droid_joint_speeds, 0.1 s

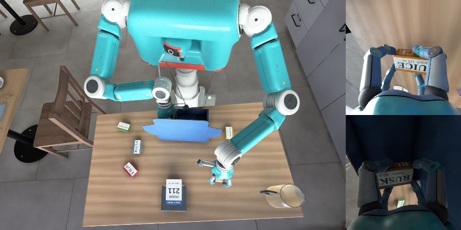R joints 61 22 -67 114 49 -100 132, 373 -24 88, 26 6 -96, 76 -63 17, 58, tips 0 -38 123, 34 0 122, 0 33 122, -39 0 122. L joints 53 37 -46 81 50 -84 88, 575 237 50, 26 1 -97, -68 -70 -19, 49, tips 0 34 122, 29 0 122, 0 -28 122, -35 0 122. Torso joints 393. Base. Camera 696 135 918, -40 -16 -90, -19 98 -9

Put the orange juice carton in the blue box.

[-0.21, -0.17, -0.26, -0.42, -0.34, 0.36, -0.11, 0.66, 0.000, 0.000, 0.000, 0.000, 0.000, 0.000, 0.000, 0.000, 0.000, -0.010, 0.000, 0.000, 0.00, 0.00, 0.00, 0.00, 0.00, 0.00, 0.00, 0.73, 0.000, 0.000, 0.000, 0.001, 0.010, 0.001, 0.000, 0.000, 0.000, 0.000, 0.000, 0.000, 0.000, 0.000, 0.000, 0.00]
